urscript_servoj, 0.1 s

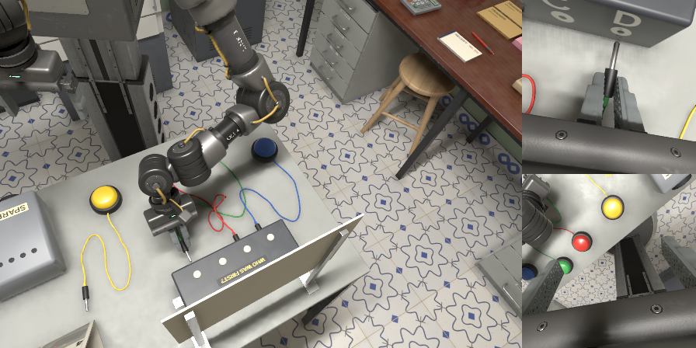R joints 117 -10 -94 119 -69 19 -138, 313 51 413, 0 0 -100, 0 -100 0, 110. L joints 9 33 -44 109 -27 -84 104, 426 266 59, 41 23 -88, 48 -87 0, 12. Torso joints 914. Camera 758 385 965, -51 7 -86, 1 100 8
servoj([2.0437, -0.1790, -1.6395, 2.0855, -1.1998, 0.3260, -2.4028]) # right
rq_move(0) # right
servoj([0.1615, 0.5820, -0.7722, 1.9093, -0.4672, -1.4711, 1.8117]) # left
rq_move(226) # left
set_torso([0.914])

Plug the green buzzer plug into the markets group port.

servoj([2.0439, -0.1783, -1.6379, 2.0893, -1.1994, 0.3253, -2.3993]) # right
servoj([0.1937, 0.5919, -0.8288, 1.8779, -0.4459, -1.4426, 1.8366]) # left
rq_move(255) # left
